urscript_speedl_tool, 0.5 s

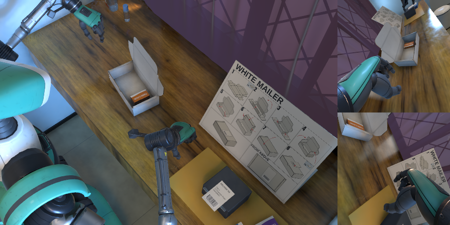R 44 1048 559, 25 97 -8, 35 -1 94, 47, tips 15 4 124, 15 89 125, 6 44 75, -10 40 66, -22 39 60. L -298 1045 1048, 12 99 -6, -90 13 41, 25, tips 15 -20 124, 15 -74 125, 6 -44 74, -10 -40 66, -22 -39 59. Base. Camera 1185, 0 84 55, 100 0 0

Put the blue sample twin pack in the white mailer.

speedl(in_tool([-0.185, -0.129, 0.048, 0.14, 0.00, 0.50]), a=5) # right
rq_move(130) # right
set_thumb([0.000, 0.000, 0.000]) # right
set_index([0.000, 0.000, 0.000]) # right
set_middle([0.000, 0.000, 0.000]) # right
set_ring([0.000, 0.000, 0.000]) # right
set_little([0.000, 0.000, 0.000]) # right
speedl(in_tool([0.000, 0.000, 0.000, 0.00, 0.00, 0.00]), a=5) # left
rq_move(189) # left
set_thumb([0.000, 0.000, 0.000]) # left
set_index([0.000, 0.000, 0.000]) # left
set_middle([0.000, 0.000, 0.000]) # left
set_ring([0.000, 0.000, 0.000]) # left
set_little([0.000, 0.000, 0.000]) # left
set_base([0.000, 0.000, 0.000])
